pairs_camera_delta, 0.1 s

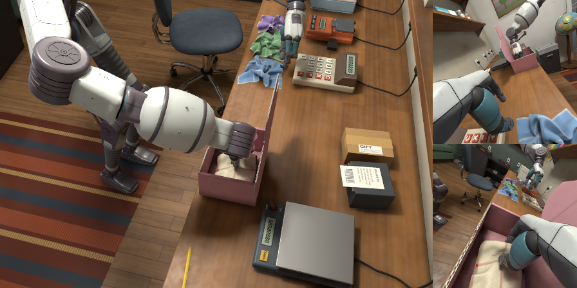R 69 47 1237, -6 65 76, 42 -68 61, 1, tips 22 43 153, 24 76 155, 9 53 88. L 249 -311 1445, -13 81 58, -7 -59 81, 27, tips 21 -25 153, 22 -91 155, 9 -54 93. Base. Camera 1743, 0 -66 -75

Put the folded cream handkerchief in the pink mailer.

R: position x=+3 y=-4 z=+2 rotation rx=+3.0 ry=+1.1 rz=-1.0 grip=+5 thumb thumb_x=+0 thumb_y=-4 thumb_z=+0 index index_x=+0 index_y=+0 index_z=+0 middle middle_x=+0 middle_y=+1 middle_z=+4 | L: position x=+0 y=+0 z=+0 grip=+1 thumb thumb_x=+0 thumb_y=+0 thumb_z=+0 index index_x=+0 index_y=+0 index_z=+0 middle middle_x=+0 middle_y=+0 middle_z=+0 | base forward=+0 left=+0 turn_left=+0.0
